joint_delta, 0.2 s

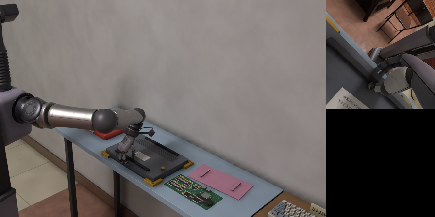R joints 139 81 21 101 105 89 30, 343 -387 39, 23 -7 -97, -93 28 -24, 24, tips 12 21 105, 20 57 106, 5 57 105, -8 34 49. Torso joints 742. Base. Camera -874 -1254 991, 78 45 -43, 51 -86 3

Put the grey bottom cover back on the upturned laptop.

R498498500498503499497485t502518495i499490498m500492498r500501499 B500500500
